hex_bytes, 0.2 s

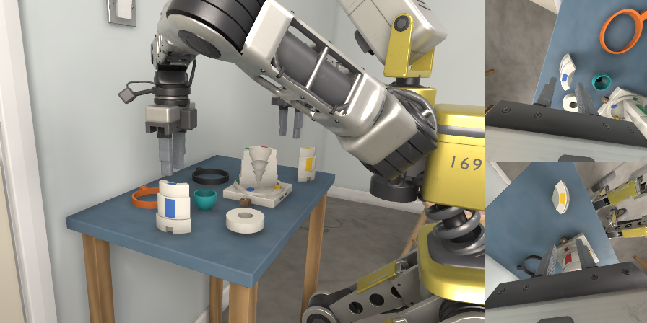R 138 181 972, 0 100 0, 69 0 -72, 38. L -129 197 661, 0 100 1, 29 -1 96, 38. Base. Camera 333, 1 27 96, 100 -4 0

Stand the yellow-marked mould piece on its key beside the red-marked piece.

A3E82F81A7FE7FCA2FA87800800800800800800A72800800800
